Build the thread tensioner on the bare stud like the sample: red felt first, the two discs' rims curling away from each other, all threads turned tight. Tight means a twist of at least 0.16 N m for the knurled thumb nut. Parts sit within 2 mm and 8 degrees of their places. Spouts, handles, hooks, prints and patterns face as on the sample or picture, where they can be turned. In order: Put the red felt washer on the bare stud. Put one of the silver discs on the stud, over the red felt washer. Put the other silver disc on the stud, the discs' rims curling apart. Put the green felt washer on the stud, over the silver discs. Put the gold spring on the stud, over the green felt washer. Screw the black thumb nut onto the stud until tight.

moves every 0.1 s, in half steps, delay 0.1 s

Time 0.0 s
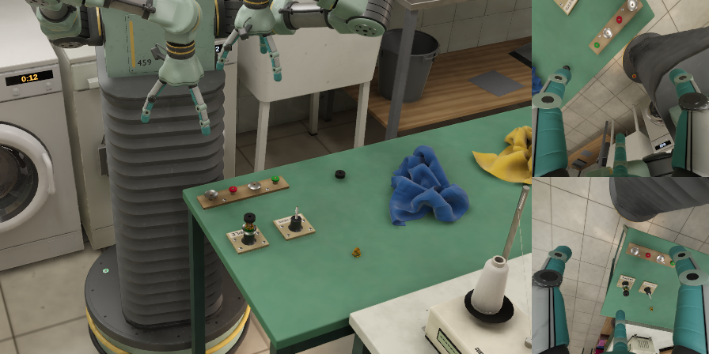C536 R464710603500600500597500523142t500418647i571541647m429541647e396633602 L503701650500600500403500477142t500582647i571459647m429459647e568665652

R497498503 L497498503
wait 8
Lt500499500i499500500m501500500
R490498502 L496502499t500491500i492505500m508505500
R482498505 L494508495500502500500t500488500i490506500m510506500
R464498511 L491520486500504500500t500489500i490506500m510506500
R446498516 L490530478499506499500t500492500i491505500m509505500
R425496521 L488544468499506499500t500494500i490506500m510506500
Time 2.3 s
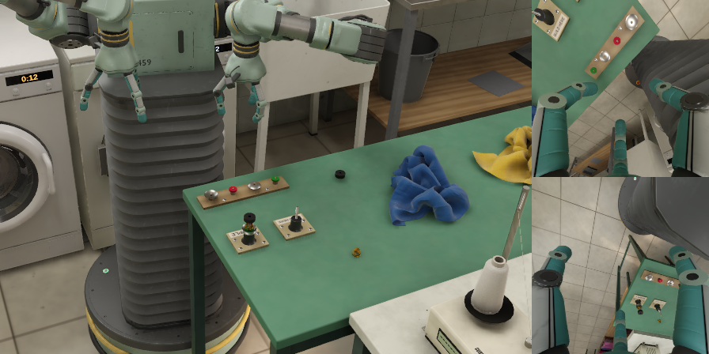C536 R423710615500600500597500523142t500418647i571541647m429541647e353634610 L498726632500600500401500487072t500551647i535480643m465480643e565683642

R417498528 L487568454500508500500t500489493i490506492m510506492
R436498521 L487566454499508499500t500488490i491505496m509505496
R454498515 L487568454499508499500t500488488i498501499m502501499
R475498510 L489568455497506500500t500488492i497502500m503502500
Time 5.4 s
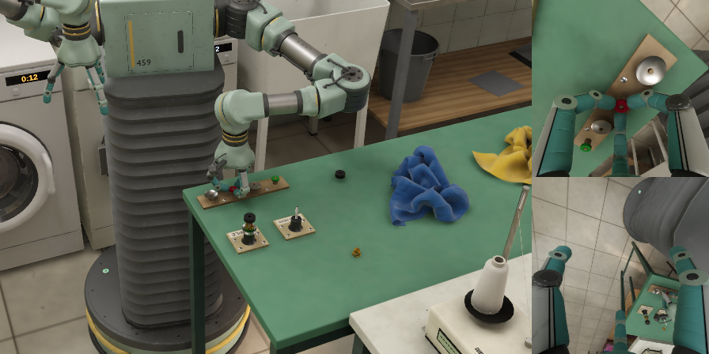C536 R407710621500600500597500523142t500418647i571541647m429541647e338639617 L494770615500600500400500501018t500520632i513492633m487492632e560707637

Lt500498499i497502497m503502498
Lt500498499i497502498
Lt500497499i497502498m503502499
hold
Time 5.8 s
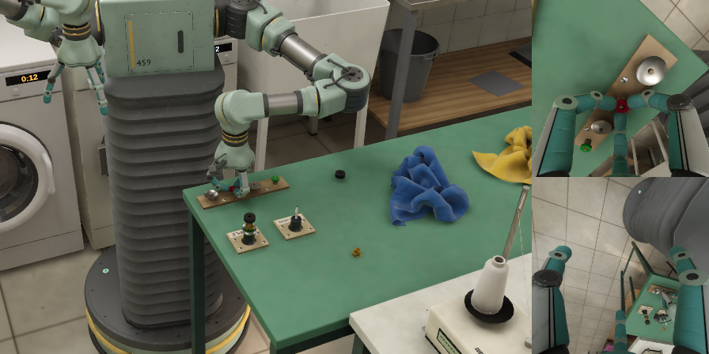C536 R407710621500600500597500523142t500418647i571541647m429541647e338639617 L494770614500600500400500501015t500519632i513493632m488493631e560707637

hold
hold
L500494503
L500486503
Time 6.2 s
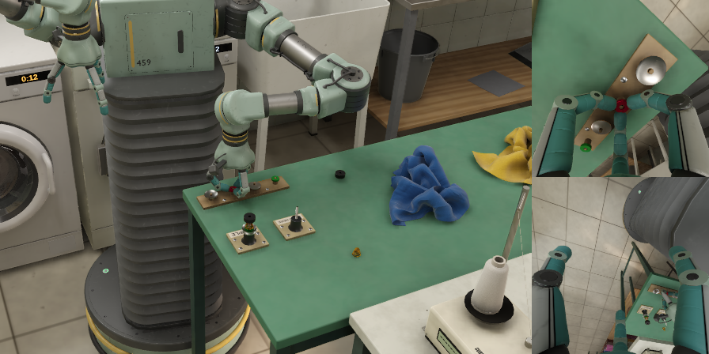C536 R407710621500600500597500523142t500418647i571541647m429541647e338639617 L494770615500600500400500501015t500518632i513493632m489493632e560707637

L500472503
L504460498
L523452483
L545450465
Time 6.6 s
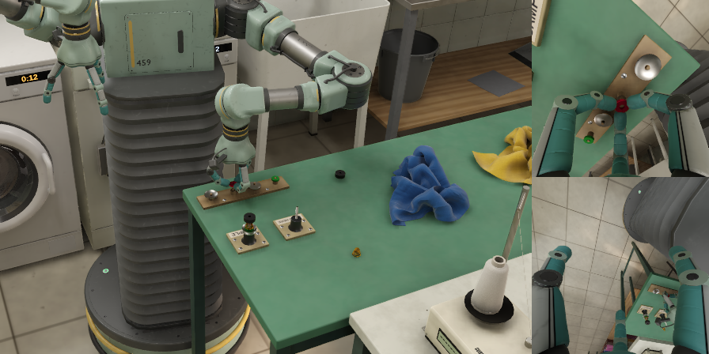C536 R407710621500600500597500523142t500418647i571541647m429541647e338639617 L495764614500600500400500501015t500519632i513493632m489493632e561703637

L570456445
L585464434
L595470429
L596472428
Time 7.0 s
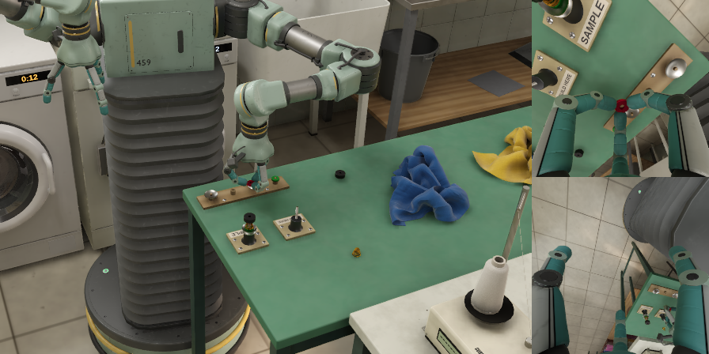C536 R407710621500600500597500523142t500418647i571541647m429541647e338639617 L507758604500600500400500501015t500519632i513493632m489493632e565697641

L595474426
L592476427
L581484436
L566494449
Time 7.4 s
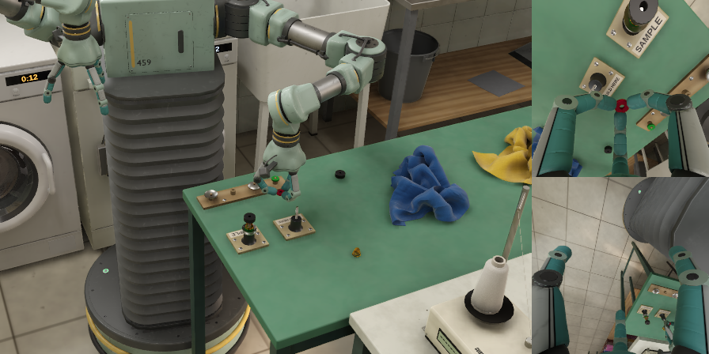C536 R407710621500600500597500523142t500418647i571541647m429541647e338639617 L526754588499600500400499500015t500519632i513493632m489493632e568691645

L542506471i496502498
L520510486
L504510498
L500504500
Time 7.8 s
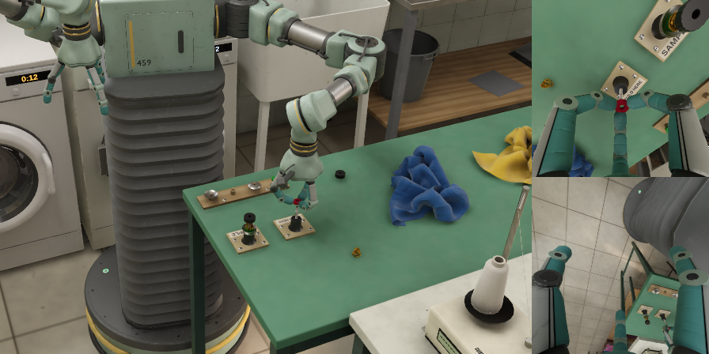C536 R407710621500600500597500523142t500418647i571541647m429541647e338639617 L532755584500600500400500501015t500519632i512493632m489493632e568691645

hold
hold
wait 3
L499498504
L499500504
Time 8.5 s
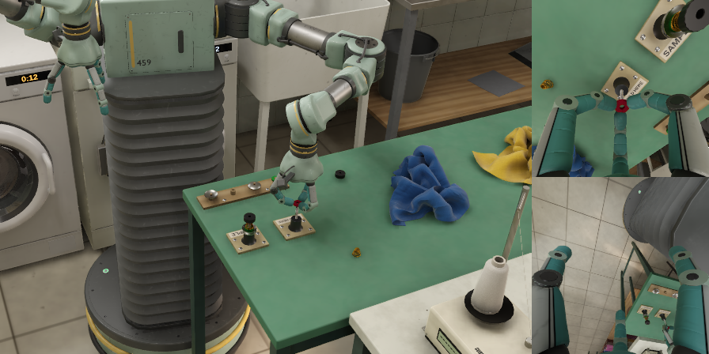C536 R407710621500600500597500523142t500418647i571541647m429541647e338639617 L531756584500600500400500501015t500519632i512493632m489493632e568692645

L500504506
L502506504
L500510503
L499510501
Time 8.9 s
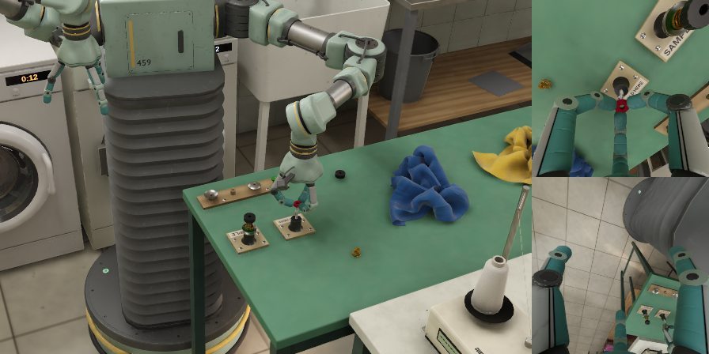C536 R407710621500600500597500523142t500418647i571541647m429541647e338639617 L532757584500600500400500501015t500519632i512493632m489493632e568692645

L499512501
L499510501
L500510503
L500510503
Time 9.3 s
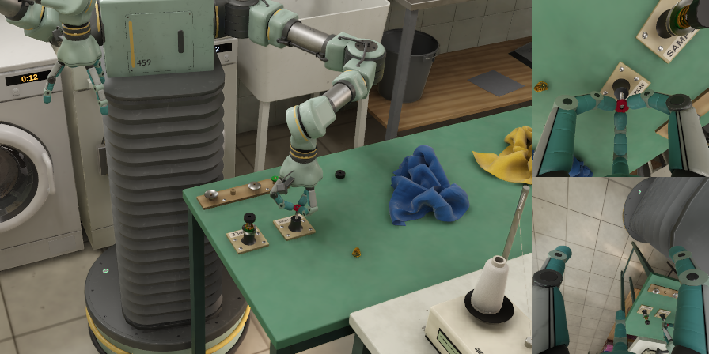C536 R407710621500600500597500523142t500418647i571541647m429541647e338639617 L532759584500600500400500501015t500519632i512493632m489493632e568694645

L500510503
L500510503
L499510501
L499512501
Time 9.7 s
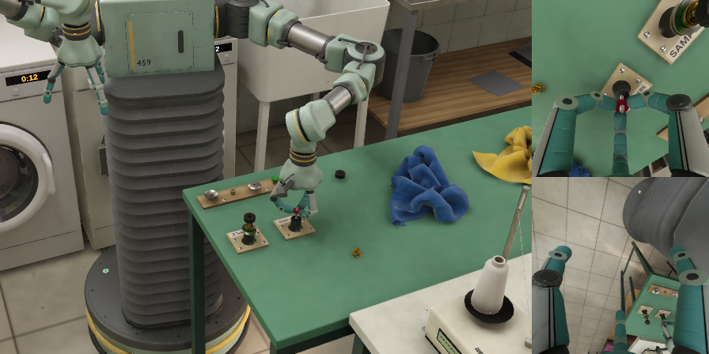C536 R407710621500600500597500523142t500418647i571541647m429541647e338639617 L532762584500600500400500500015t500519632i512493632m489493632e568695645

L499512501
L500510503
L500510503
L500510503
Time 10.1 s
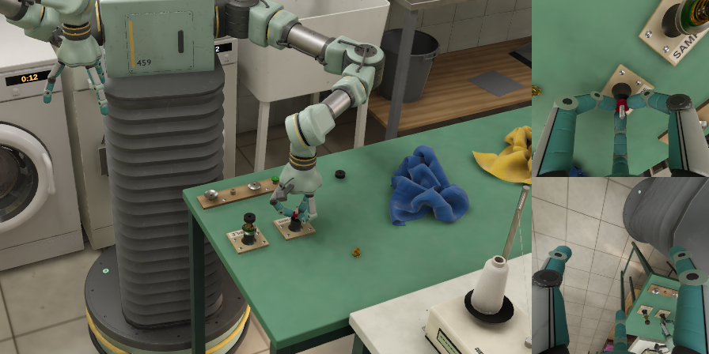C536 R407710621500600500597500523142t500418647i571541647m429541647e338639617 L532764584500600500400500501015t500519632i512493632m489493632e567696645

L500510503
L499510501
L499510501
L500498503
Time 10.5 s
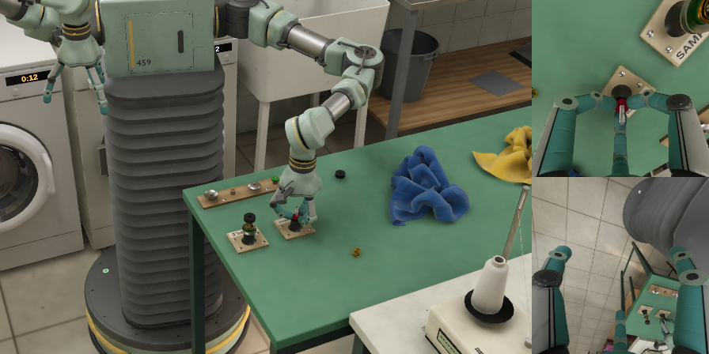C536 R407710621500600500597500523142t500418647i571541647m429541647e338639617 L532766584500600500400500501014t500518631i512492632m489493631e567698645

hold
hold
hold
hold
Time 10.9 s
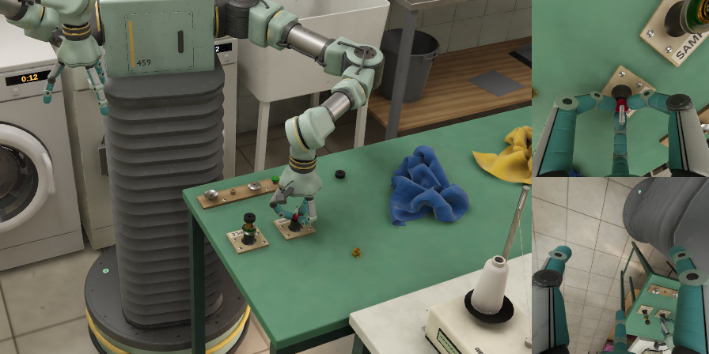C536 R407710621500600500597500523142t500418647i571541647m429541647e338639617 L532766584500600500400500501015t500518632i512492632m489493632e567697645

Li496503498m503502498
Li497502498m502501498
L499500501
L499504501m503502498
L499508501t500497499i496503498
L500508503t500497499i496503498m504503498
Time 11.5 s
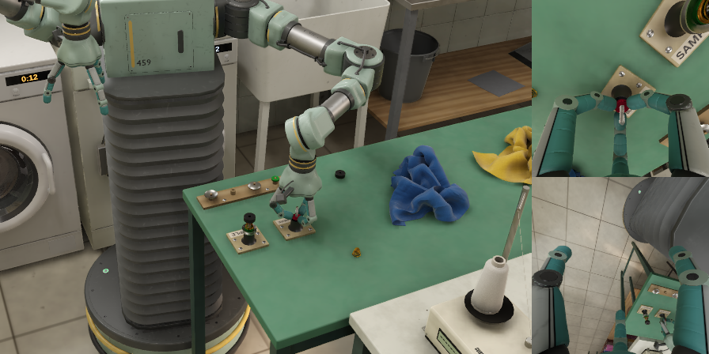C536 R407710621500600500597500523142t500418647i571541647m429541647e338639617 L532766584500600500400500501014t500518631i512492631m489493631e567698645

L500498503
hold
hold
L499498501
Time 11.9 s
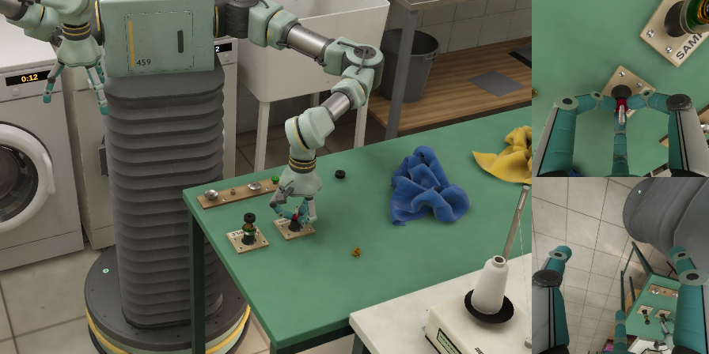C536 R407710620500600500597500523142t500418647i571541647m429541647e338639617 L532766584500600500400500501014t500518632i512493632m489493632e567697645

hold
Lt500498500i497502499m502501499
Lt500500499i499500500m501500500
Lt500502500i501499500m499499500
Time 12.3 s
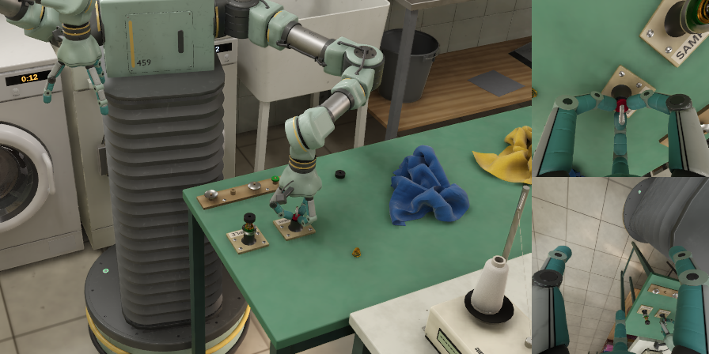C536 R407710621500600500597500523142t500418647i571541647m429541647e338639617 L532766584500600500400500500014t500518632i512493632m489493632e567697645

Lt500503500i502499500m498499500
Lt500503500i503498500m497498500
hold
Lt500500499i503499500m498499500
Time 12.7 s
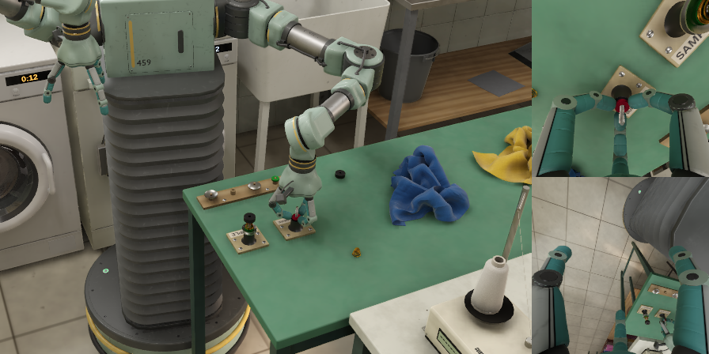C536 R407710621500600500597500523142t500418647i571541647m429541647e338639617 L532766584500600500400500501019t500521632i513492632m487492632e567697645

Lt500499500
L500490503t500504500i509495500m492496500
L500474503t500508501i510494501m489494501
L496450507t500508501
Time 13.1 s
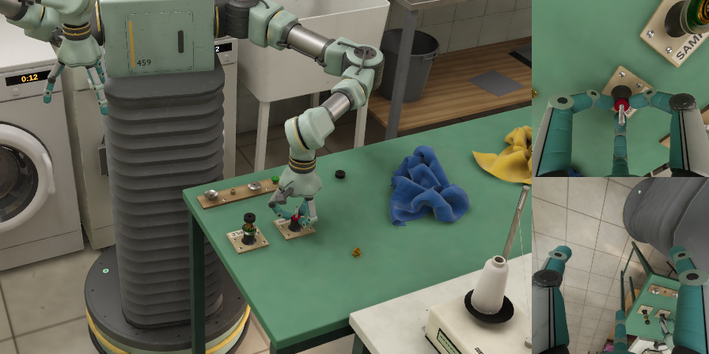C536 R407710621500600500597500523142t500418647i571541647m429541647e338639617 L532766584500600500400500501025t500522632i517490631m484491632e567697645

L488426516
L474426536
L453456568
L436490593i501500500
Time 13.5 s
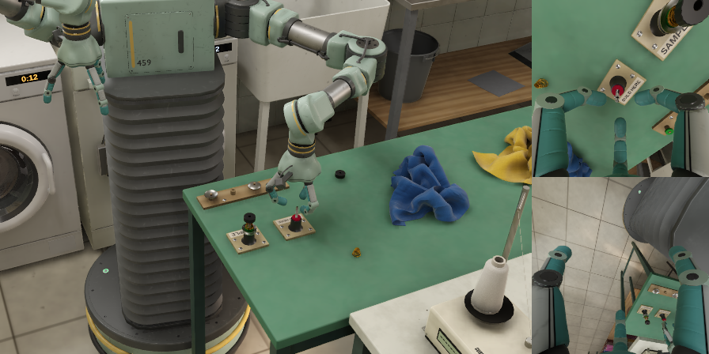C536 R407710621500600500597500523142t500418647i571541647m429541647e338639617 L529754588500600499400500501043t500530633i525485632m475485633e569690647

L427510606m499500500
L427514606
L427516606
L433522596
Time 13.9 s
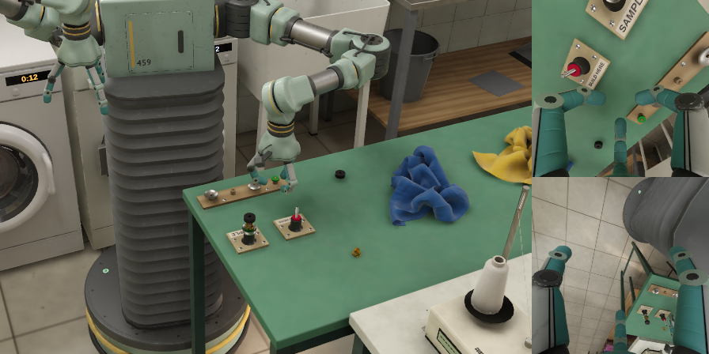C536 R407710621500600500597500523142t500418647i571541647m429541647e338639617 L516756607500600499400500501044t500530633i526485632m474485633e571694650

L445532580
L462538555
L479536530
L492524512
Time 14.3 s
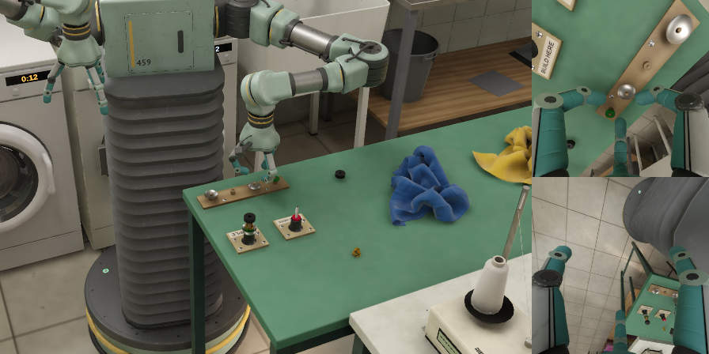C536 R407710621500600500597500523142t500418647i571541647m429541647e338639617 L507762620500600500400500500044t500530633i526485632m474485633e570699649

L497512503
L499502501
hold
hold
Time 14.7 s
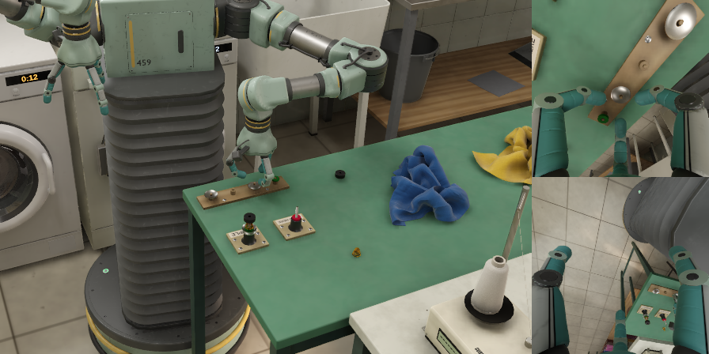C536 R407710621500600500597500523142t500418647i571541647m429541647e338639617 L506764621500600500400500500044t500530633i526485632m474485633e570700649

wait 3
L501502501
L501512501
L501522501
L500530503
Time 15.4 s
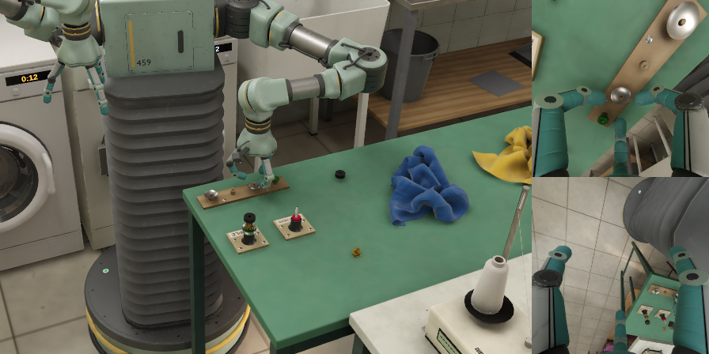C536 R407710621500600500597500523142t500418647i571541647m429541647e338639617 L507766621500600500400500501044t500530633i526485632m474485633e570701650

L500530503
L500522503
L499512501t500494500i494504500m507504500
L499504501i491505500m509505500
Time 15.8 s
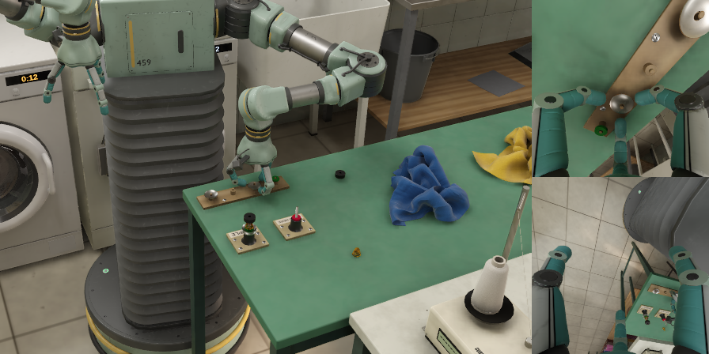C536 R407710621500600500597500523142t500418647i571541647m429541647e338639617 L507771621500600500400500501042t500529633i525486632m475486633e570704650

Lt500495500i496502500m505502500
Lt500496500i495502500m505502500
Lt500502500i499500500m501500500
Lt500500499i496502498m504502498
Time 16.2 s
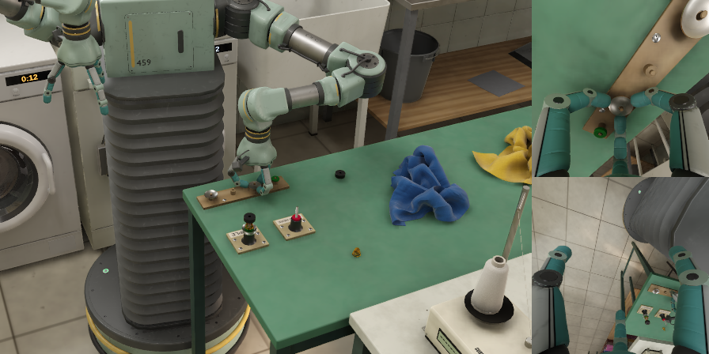C536 R407710621500600500597500523142t500418647i571541647m429541647e338639617 L507772621500600500400500501030t500524633i519488633m482489633e570704650

Lt500498498i495503497m505503496
Li495503497
Lt500496498i494503497m505503497
Lt500496499i495503498
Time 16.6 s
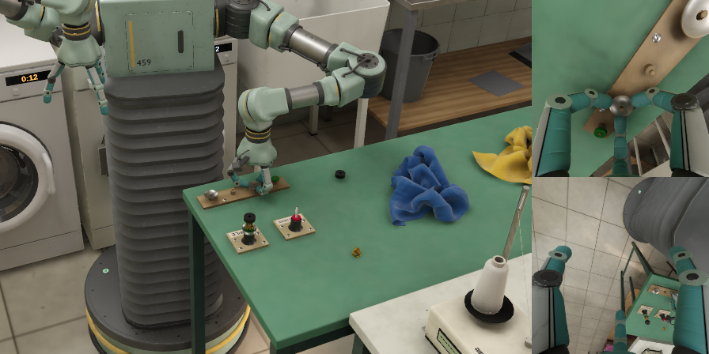C536 R407710621500600500597500523142t500418647i571541647m429541647e338639617 L507772621500600500400500501027t500524632i518490632m483490631e570704650

hold
hold
hold
L500496503
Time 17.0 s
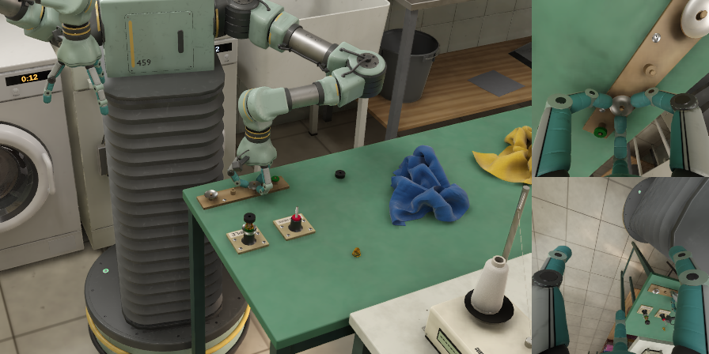C536 R407710621500600500597500523142t500418647i571541647m429541647e338639617 L507771621500600500400500501027t500524632i518490632m483490631e570704650

L500492503
L500484503
L499470501
L504458493
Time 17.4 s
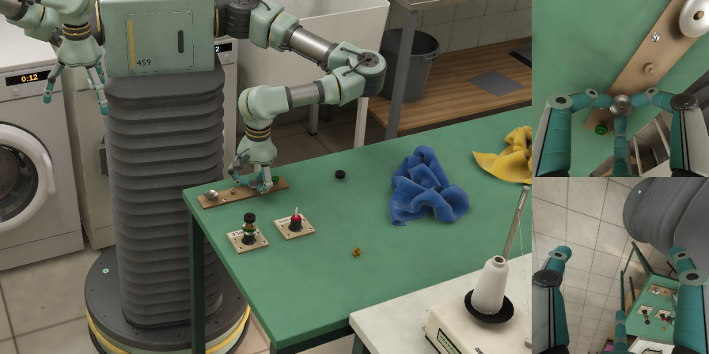C536 R407710621500600500597500523142t500418647i571541647m429541647e338639617 L507770621500600500400500500027t500524633i518490632m483491631e570704650

L516448476
L533450454
L548456431
L559464416
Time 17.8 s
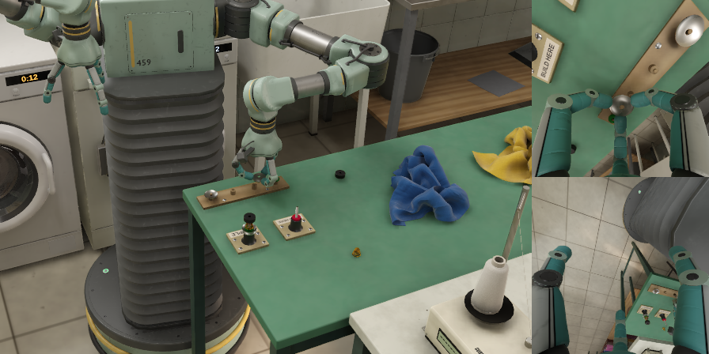C536 R407710621500600500597500523142t500418647i571541647m429541647e338639617 L511762615500600500400500501027t500524633i518490632m483491631e571698650

L564468407
L564470407
L563470408
L559474416
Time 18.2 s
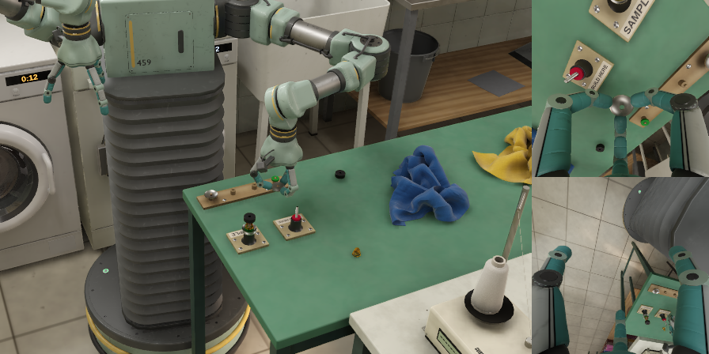C536 R407710620500600500597500523142t500418647i571541647m429541647e338639617 L523755596499600500400499501027t500524633i518490632m483491631e570691648

L551484428
L538498448
L522508472
L509510490
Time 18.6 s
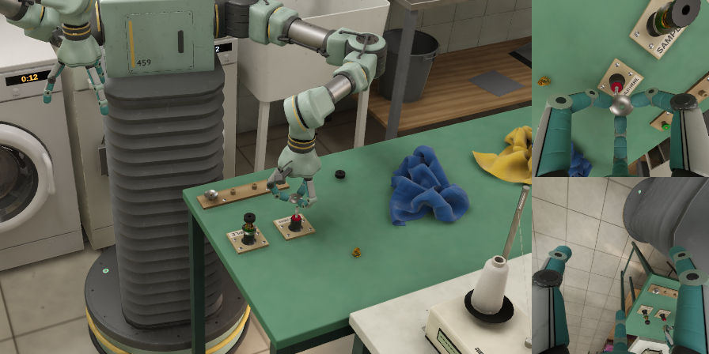C536 R407710620500600500597500523142t500418647i571541647m429541647e338639617 L531754585500600500400500501027t500524633i518490632m483491631e568690645

L501508499
hold
hold
L500498503
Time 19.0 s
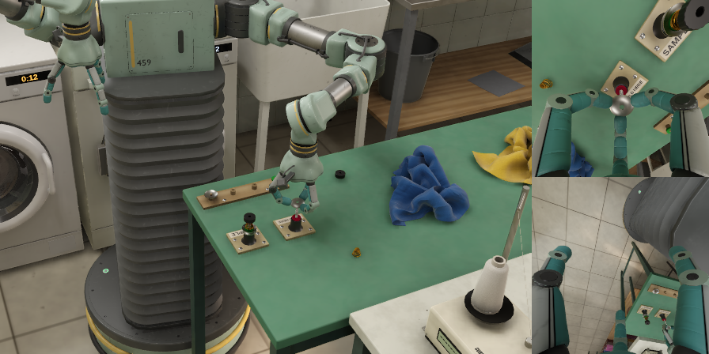C536 R407710621500600500597500523142t500418647i571541647m429541647e338639617 L532756584500600500400500501027t500524633i518490632m483491631e568691645

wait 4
L500500503
L501502501
L501506501
L500508503
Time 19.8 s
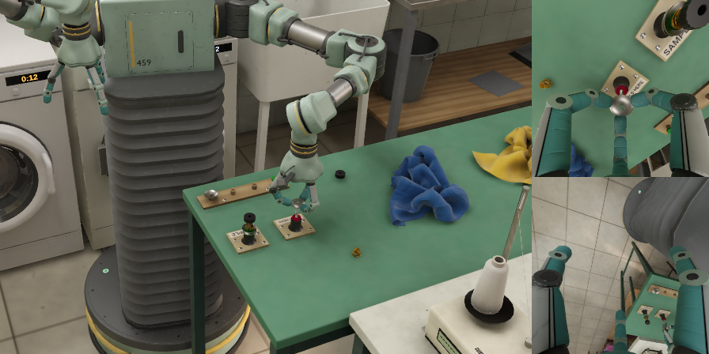C536 R407710621500600500597500523142t500418647i571541647m429541647e338639617 L532756584500600500400500501027t500524633i518490632m483491631e568691645

L499510501
L499510501
L499510501
L499510501
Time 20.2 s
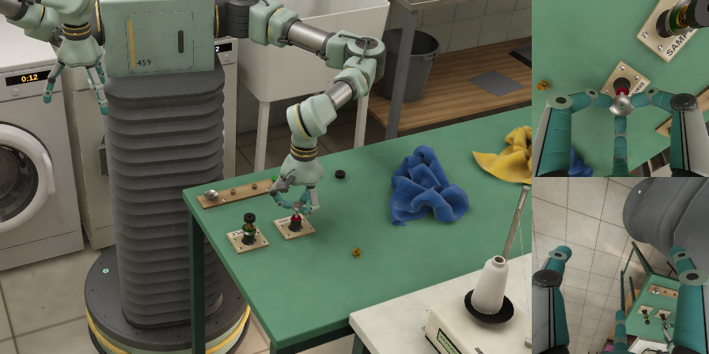C536 R407710621500600500597500523142t500418647i571541647m429541647e338639617 L532758584500600500400500500027t500524633i518490632m483491631e568692645

L499510501
L500510503
L500510503
L500510503
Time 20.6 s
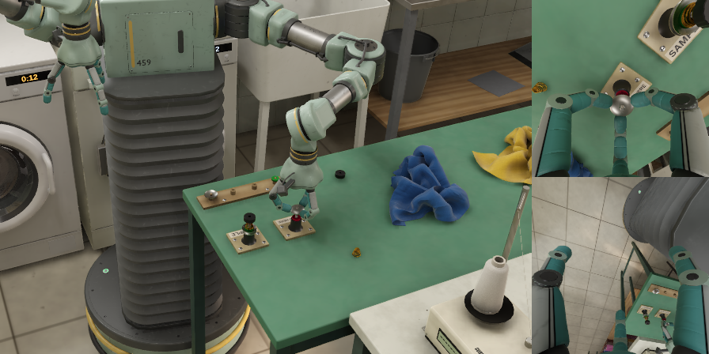C536 R407710621500600500597500523142t500418647i571541647m429541647e338639617 L532761584500600500400500501027t500524633i518490632m484491631e568693645

L500510503
L500510503
L499510501
L499510501
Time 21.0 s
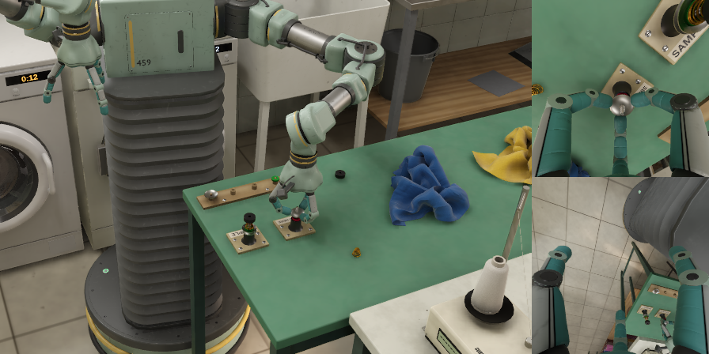C536 R407710621500600500597500523142t500418647i571541647m429541647e338639617 L532763584500600500400500501027t500524633i518490632m484491631e568695645

L500510503
L500510503
L500510503
L499510501
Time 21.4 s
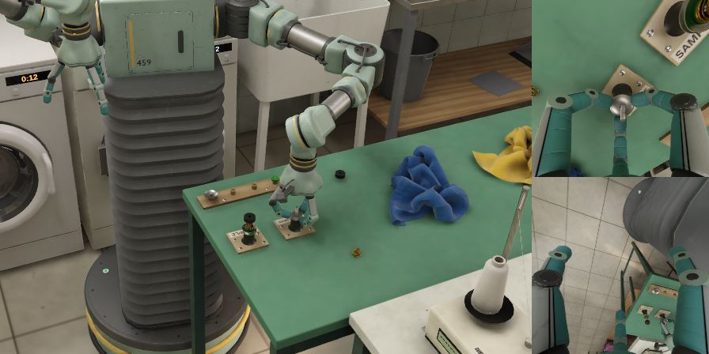C536 R407710621500600500597500523142t500418647i571541647m429541647e338639617 L532766584500600500400500501026t500524633i518490632m484491631e567696645

hold
L500504503t500496498i494503497m505503498
L500498503i493504496m506503497
hold
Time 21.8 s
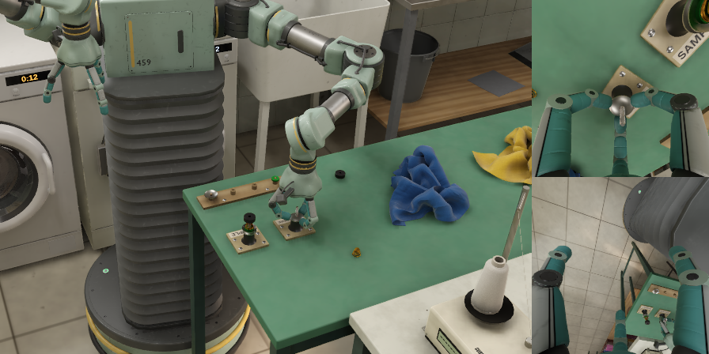C536 R407710621500600500597500523142t500418647i571541647m429541647e338639617 L532767584500600500400500501026t500524632i518489632m484491631e567697645

hold
Li494504497
hold
Li495503498m505503498
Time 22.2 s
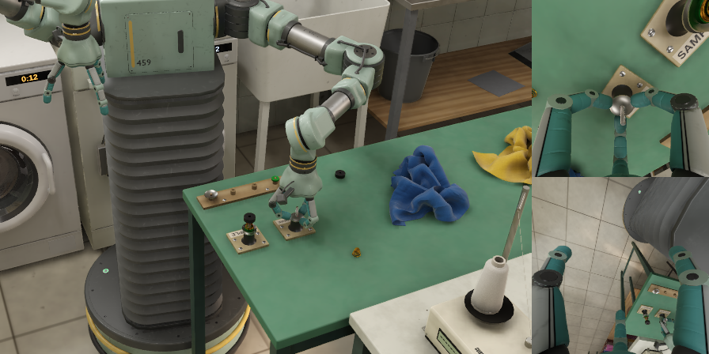C536 R407710621500600500597500523142t500418647i571541647m429541647e338639617 L532766584500600500400500501026t500524632i517490632m484491631e567697645

Lt500499499i498501499m502501499
Lt500501500i501500500m499500500
Lt500502500i502499500m498499500
L499498501t500503500i503498500m497498500
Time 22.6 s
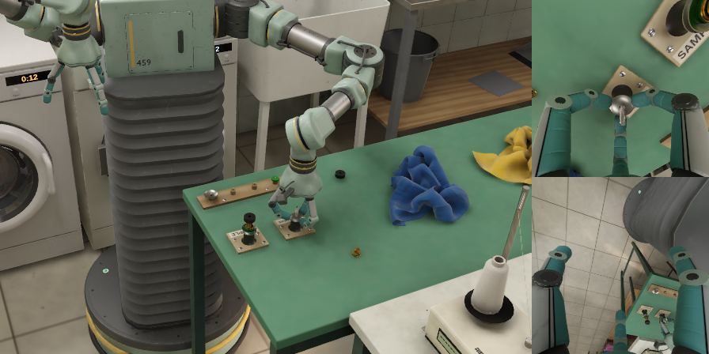C536 R407710621500600500597500523142t500418647i571541647m429541647e338639617 L532766584500600500400500501028t500525632i518489632m483490632e567697645

Lt500504500m497498500
Li502499500
Lt500500501i502499500m497498500
Lt500502500i505498500m494497500
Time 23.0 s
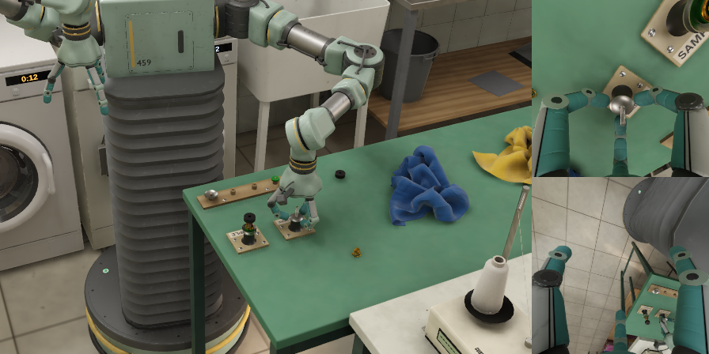C536 R407710621500600500597500523142t500418647i571541647m429541647e338639617 L532767584500600500400500501036t500529632i521487632m479488632e567697645

L499484501t500501500
L497466503m496498501
L485444508
L468432517
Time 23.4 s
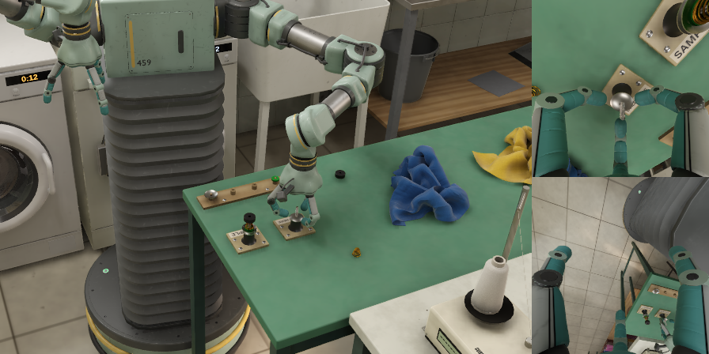C536 R407710621500600500597500523142t500418647i571541647m429541647e338639617 L532763584500600500400500501043t500530632i525486632m474486632e567695645

L437448529
L409476542
L391500550
L388508553
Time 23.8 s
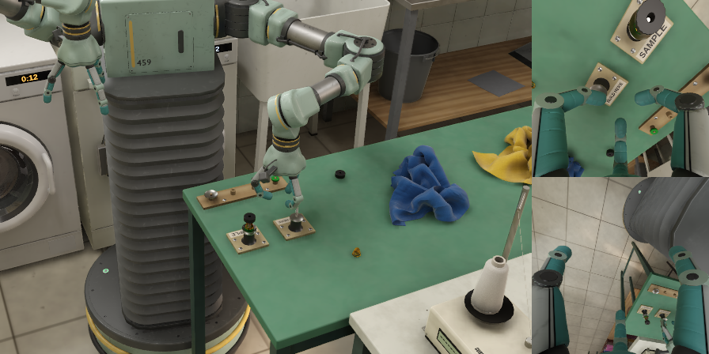C536 R407710621500600500597500523142t500418647i571541647m429541647e338639617 L517756591500600500400500501044t500530632i526485632m474485633e566692642

L387508552
L388508553
L388508553
L390508552
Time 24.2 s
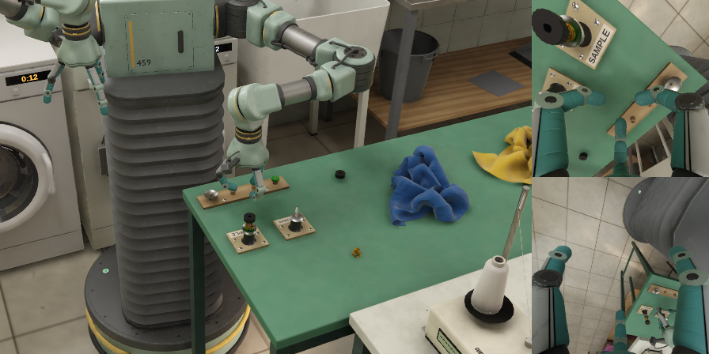C536 R407710620500600500597500523142t500418647i571541647m429541647e338639617 L499758599500600500400500501044t500530632i526485632m474485633e561694636

L404512545
L421518537
L451522526
L475520516
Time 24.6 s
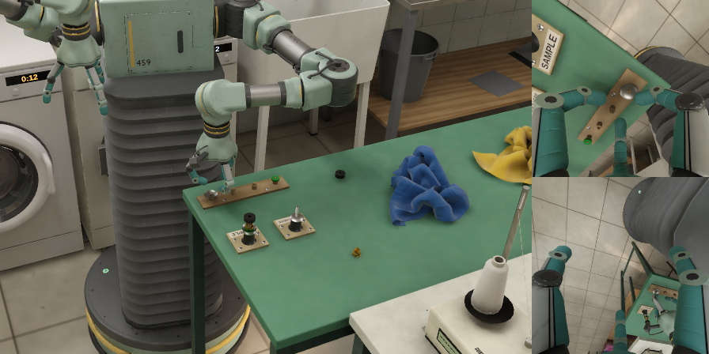C536 R406710620500600500597500523142t500418647i571541647m429541647e338639617 L481761608500600500400500501044t500530632i526485632m474485633e549699626

L493514507
hold
hold
hold
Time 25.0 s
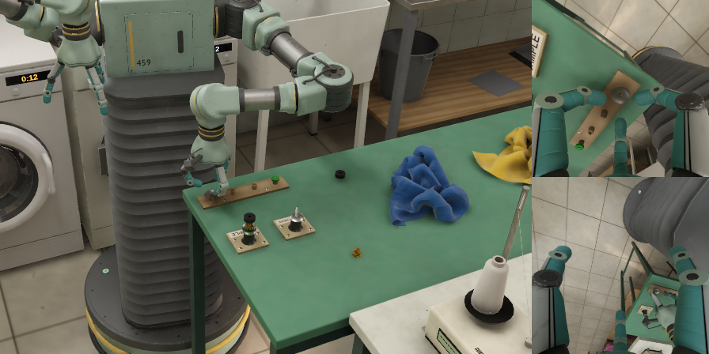C536 R407710621500600500597500523142t500418647i571541647m429541647e338639617 L480763608500600500400500501044t500530632i526485632m474485633e548700626

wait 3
L501502501
L501512501
L501522501
L501530501
